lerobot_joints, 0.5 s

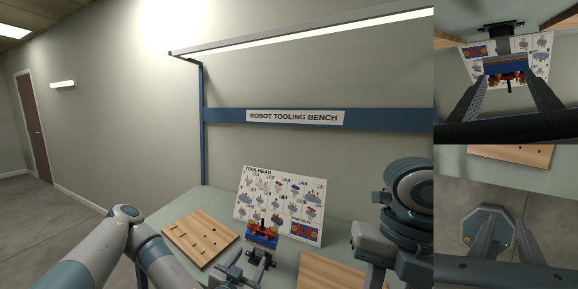R joints 110 32 -89 117 -70 93 -95, 488 -109 1085, -1 0 -100, 0 -100 0, 35. L joints 79 42 -114 139 -17 -97 -74, 618 172 970, 98 -4 -18, 4 100 -1, 70. Torso joints 676. Base. Head 28 12. Camera 138 44 1455, 86 46 -21, 47 -88 0
{"right_j1.pos": 109.5, "right_j2.pos": 32.4, "right_j3.pos": -88.9, "right_j4.pos": 117.2, "right_j5.pos": -69.9, "right_j6.pos": 92.8, "right_j7.pos": -94.5, "right_grip.pos": 27, "left_j1.pos": 79.2, "left_j2.pos": 42.0, "left_j3.pos": -114.3, "left_j4.pos": 138.6, "left_j5.pos": -17.5, "left_j6.pos": -96.7, "left_j7.pos": -74.3, "left_grip.pos": 55, "t1.pos": 676.1, "forward.pos": 0.0, "left.pos": 0.0, "turn_left.pos": 0.0, "pan.pos": 28.0, "tilt.pos": 12.1}

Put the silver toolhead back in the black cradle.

{"done": true}
